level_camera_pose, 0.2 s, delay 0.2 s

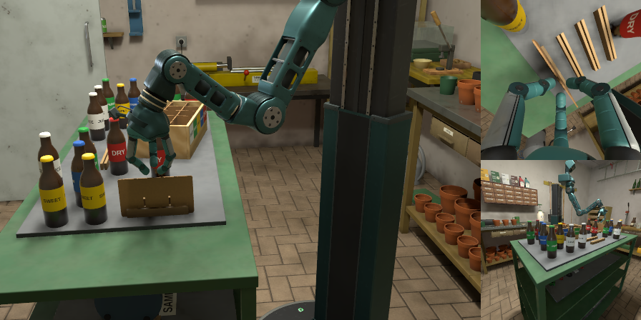R -209 421 1063, -2 97 22, 81 -12 58, 22, tips 0 -19 152, 16 9 152, -17 10 153. Base. Camera 1422, 0 36 93, 100 1 0
R448605516498597522581488558022t500500500i500500500m500500500 B500500500

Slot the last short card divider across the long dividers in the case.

R448606516498597522581488558021m500500499
